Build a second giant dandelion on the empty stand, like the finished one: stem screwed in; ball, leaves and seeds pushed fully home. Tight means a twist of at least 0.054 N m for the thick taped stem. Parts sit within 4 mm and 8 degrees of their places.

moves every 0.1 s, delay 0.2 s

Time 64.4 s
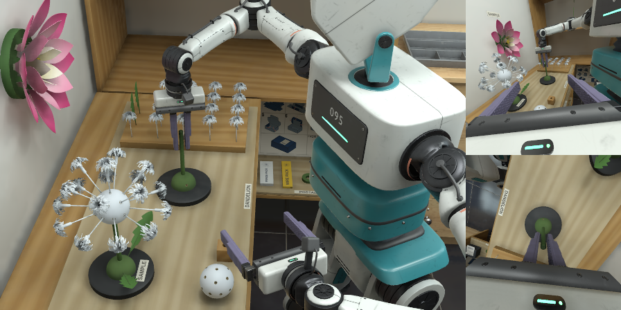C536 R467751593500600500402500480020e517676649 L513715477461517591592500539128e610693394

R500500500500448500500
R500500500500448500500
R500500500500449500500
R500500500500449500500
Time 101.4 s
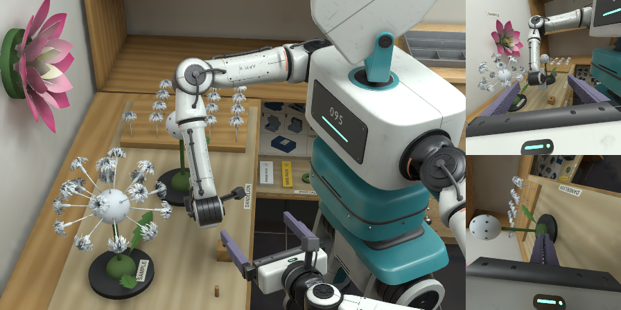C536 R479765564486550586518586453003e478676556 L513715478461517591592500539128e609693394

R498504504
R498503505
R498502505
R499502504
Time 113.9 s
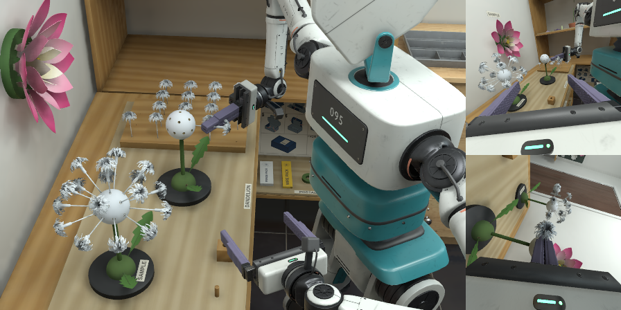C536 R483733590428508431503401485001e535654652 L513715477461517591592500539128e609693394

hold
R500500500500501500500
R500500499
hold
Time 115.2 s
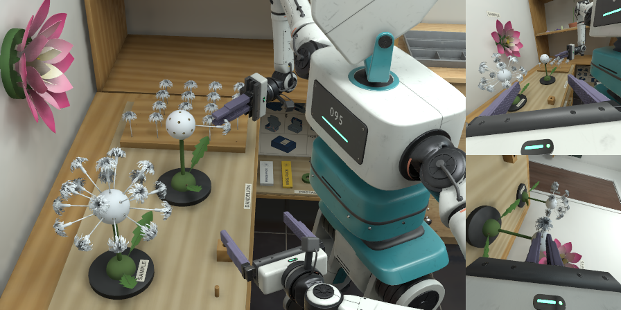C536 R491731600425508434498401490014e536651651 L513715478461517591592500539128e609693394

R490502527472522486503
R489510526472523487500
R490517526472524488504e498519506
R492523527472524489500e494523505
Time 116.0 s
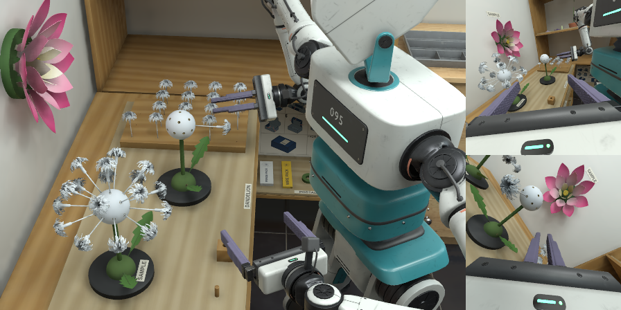C536 R487738625401509489485432571018e533662653 L513715478461517591592500539128e609693394

R508536527476529494500e485527497
R513535527477530495500e488525496
R518533526478532495500
R523529523480533496500
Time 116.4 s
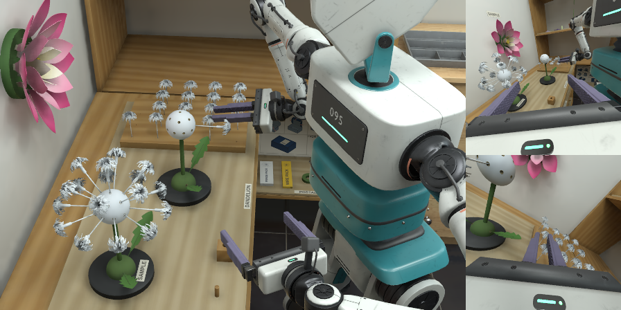C536 R488753637405523523514465593021e525675652 L513715478461517591592500539128e609693394

R527523520482534497503
R531516519485535498500
R532509517488535498500
R526505516492529499500
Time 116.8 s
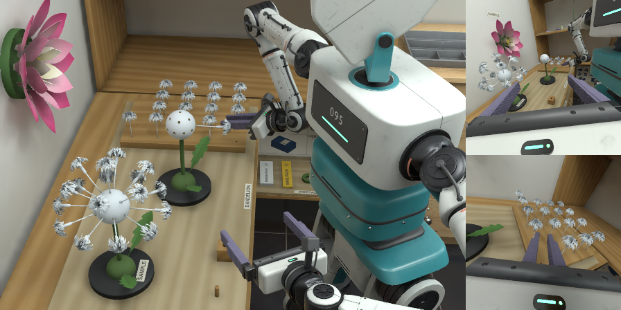C536 R498766647427539555557491582021e522681650 L513715478461517591592500539128e609693394

R517504518495521500500
R504509522498512500500
R492513524
R489513521
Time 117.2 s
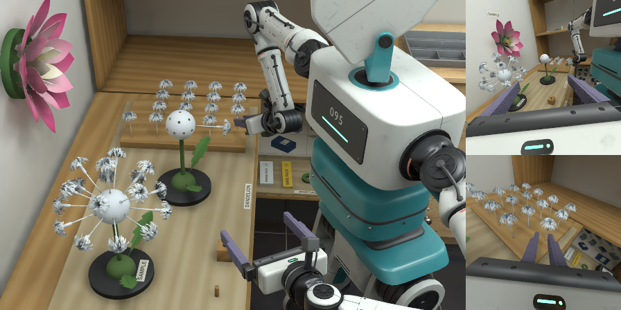C536 R509769655455549575586500551024e522679651 L513715477461517591592500539128e609693394

R492510516
R496505508
R498501502
hold
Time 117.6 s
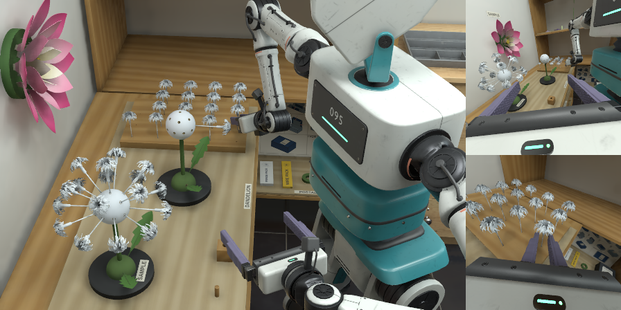C536 R505774664458549577588500548024e523678651 L513715478461517591592500539128e609693394

hold
R500500500499500500476
hold
hold
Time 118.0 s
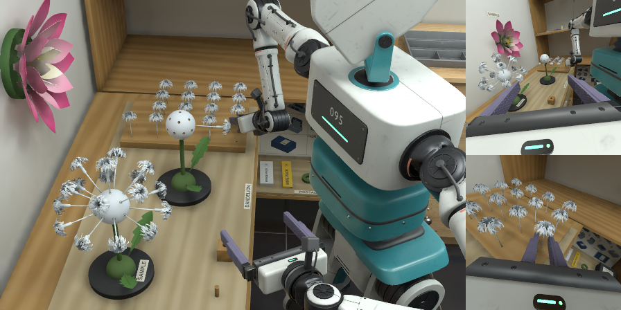C536 R505775664458549576588500548024e523678651 L513715478461517591592500539128e609693394

hold
hold
hold
hold
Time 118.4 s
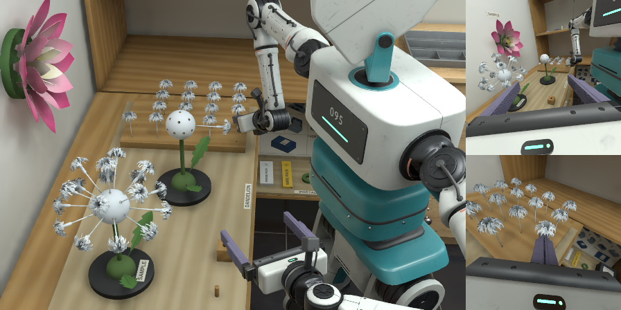C536 R505775664458550576588501548001e523677651 L513715478461517591592500539128e609693394

hold
R500492500
R500483500
R501474500501500499500
R503469502503501498500
R511471509510503493500
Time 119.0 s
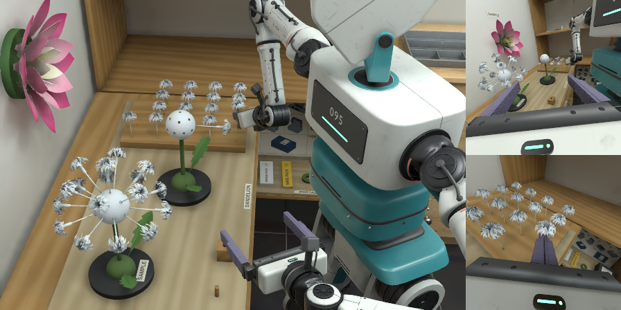C536 R505771664458550576588501548001e525674652 L513715478461517591592500539128e609693394

R518476517517506487500
R521482523518512481500
R520485525515519476500
R514486519505523474500
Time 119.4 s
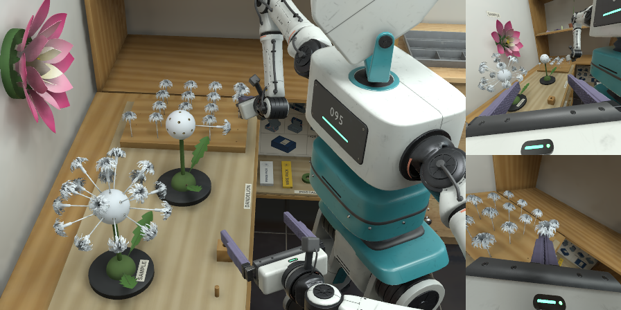C536 R511758669471541587589479540001e529667653 L513715478461517591592500539128e609693394

R506487510493524474500
R497491498482522477500
R489496487474518481500
R480500477468513485500e513501503
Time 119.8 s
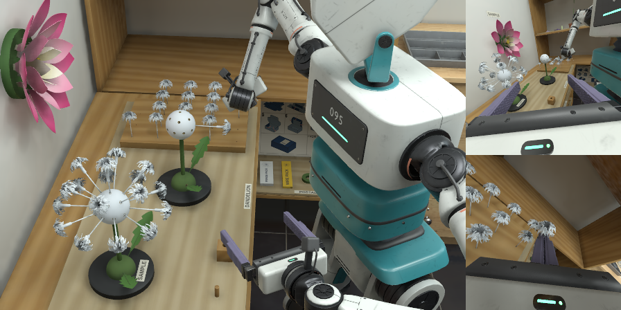C536 R515752676517543589583445511001e532665653 L513715478461517591592500539128e609693394

R471501470465509489500
R464500465463505492500
R459499460462502496500
R454497457462499500500
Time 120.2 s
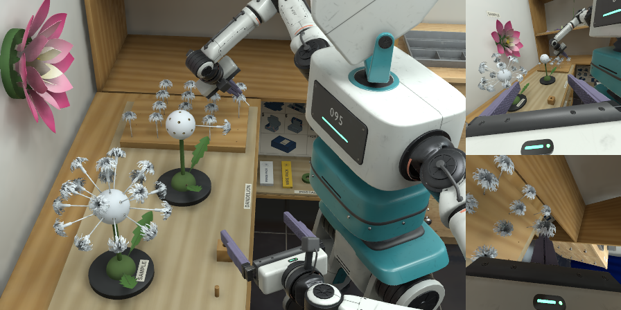C536 R504751666543573554573437526001e536665654 L513715478461517591592500539128e609693394

R451494456462496502500
R449492455463495505500
R447489455465495508500
R446486457466494510500
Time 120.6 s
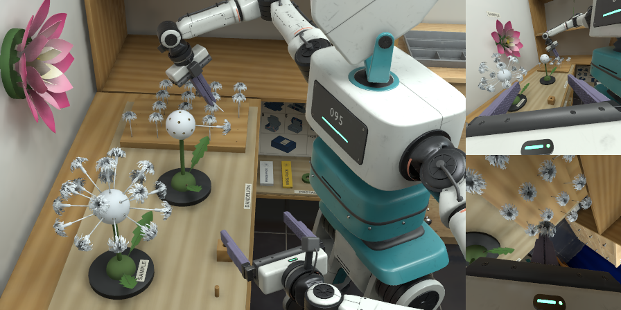C536 R484749647542591506572463559001e529670653 L513715478461517591592500539128e610693394

R445484458467493512500
R445482459469493515500
R448481460470494516500
R457483464474495515500
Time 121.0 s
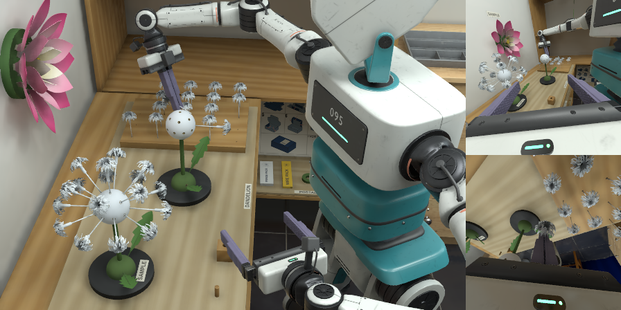C536 R459742628529588462567509573001e517677648 L513715478461517591592500539128e610693394

R468487469480496513500
R486494477489498508500
R501500485496499503500
R507501491499500501500
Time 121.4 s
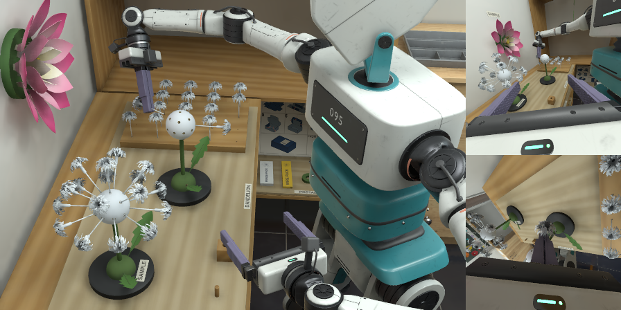C536 R443736613516574435556547568001e506683641 L512715478461517591592500539128e610693394

R507501494
R506501496
R505500496
R503500498
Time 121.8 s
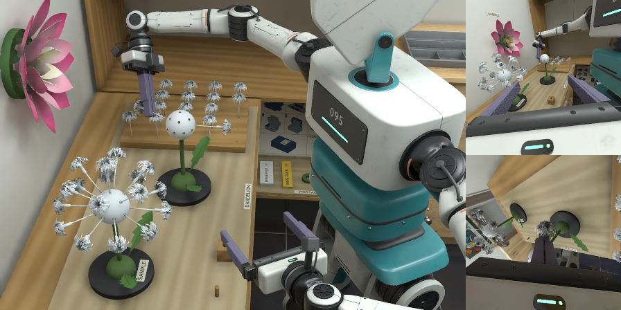C536 R445736609515574434555549567001e509682644 L513715478461517591592500539128e609693394

hold
R501500500
hold
R500500500
R500500500
